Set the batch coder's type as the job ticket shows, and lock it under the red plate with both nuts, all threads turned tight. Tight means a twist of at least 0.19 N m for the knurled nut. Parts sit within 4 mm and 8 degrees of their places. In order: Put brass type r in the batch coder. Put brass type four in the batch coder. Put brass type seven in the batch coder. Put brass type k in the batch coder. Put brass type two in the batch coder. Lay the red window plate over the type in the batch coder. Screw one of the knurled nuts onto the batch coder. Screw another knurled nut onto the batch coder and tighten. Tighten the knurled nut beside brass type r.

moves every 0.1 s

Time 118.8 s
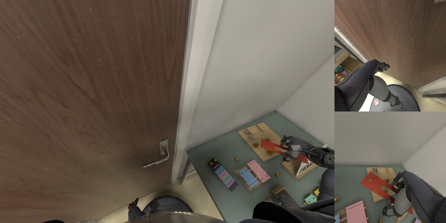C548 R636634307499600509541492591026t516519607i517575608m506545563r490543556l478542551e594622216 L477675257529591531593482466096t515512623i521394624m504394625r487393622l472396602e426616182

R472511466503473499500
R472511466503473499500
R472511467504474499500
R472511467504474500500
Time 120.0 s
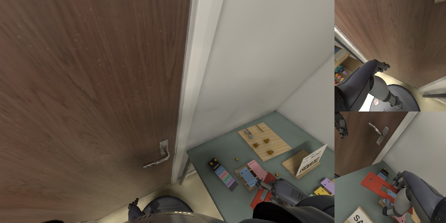C548 R600647265484597518435476572026t516519607i517575608m506545563r490543556l478542551e579606180 L477675257529591531593482466096t515512623i521394624m504394625r487393622l472396602e426616182

R493503492500493501500
R497501497
R499500499500499500500
R500500500
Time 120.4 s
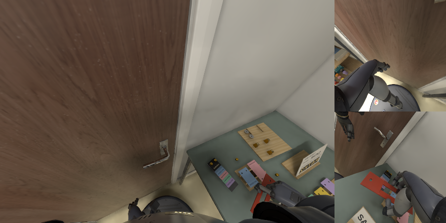C548 R599648264483597517432476569026t516519607i517575608m506545563r490543556l478542551e579605179 L477675257529591531593482466096t515512623i521394624m504394625r487393622l472396602e426616182

hold
B500500496
B500500484
B500500467
R500500499 B500500452
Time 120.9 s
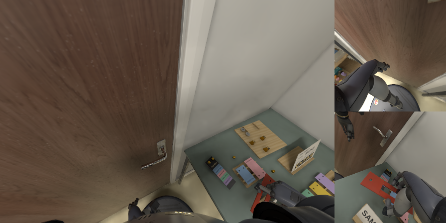C548 R599648264483597517432476569026t516519607i517575608m506545563r490543556l478542551e579605179 L477675257529591531593482466096t515512623i521394624m504394625r487393622l472396602e426616182

B500500441
B500500435
B500500434
B500500438
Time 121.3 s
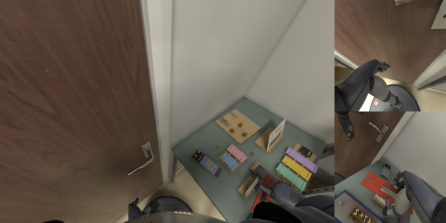C548 R599648264483597517432476569026t516519607i517575608m506545563r490543556l478542551e579605179 L477675257529591531593482466096t515512623i521394624m504394625r487393622l472396602e426616182

R500499500 B500500447
B500500460
B500500476
hold
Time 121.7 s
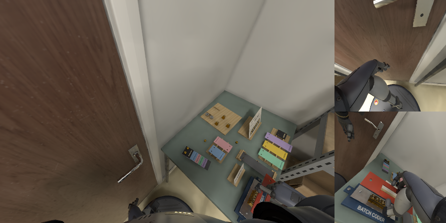C548 R599648264483597517432476569026t516519607i517575608m506545563r490543556l478542551e579605179 L477675257529591531593482466096t515512623i521394624m504394625r487393622l472396602e426616183

R499500501
hold
hold
hold
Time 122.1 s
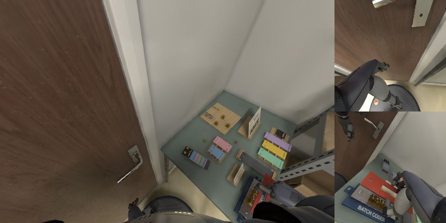C548 R599648264483597517432476569026t516519607i517575608m506545563r490543556l478542551e579605179 L477675257529591531593482466096t515512623i521394624m504394625r487393622l472396602e426616182

hold
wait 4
R500501500
R500509500
R500517500
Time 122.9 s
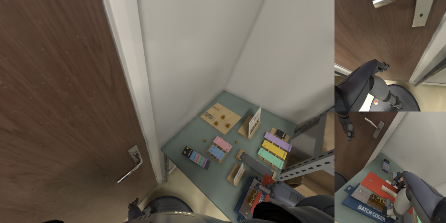C548 R599650264483597517432476569026t516519607i517575608m506545563r490543556l478542551e579605180 L477675257529591531593482466096t515512623i521394624m504394625r487393622l472396602e426616182

R500522500
R500524500
R500520500
R499513500499500499500
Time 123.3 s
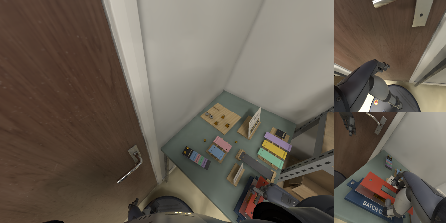C548 R599659264482597517432475569026t516519607i517575608m506545563r490543556l478542551e577608182 L477675257529591531593482466096t515512623i521394624m504394625r487393622l472396602e426616182

R500506500
R500502500500500500500
hold
hold
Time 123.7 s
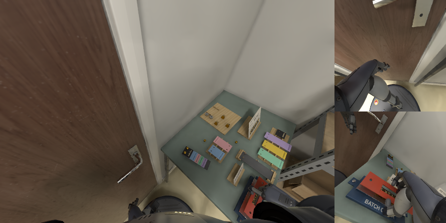C548 R599661264483597517432476569026t516519607i517575608m506545563r490543556l478542551e577609182 L477675257529591531593482466096t515512623i521394624m504394625r487393622l472396602e426616182

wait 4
R500500498499501500500
R500502498
R500504499
R500505500
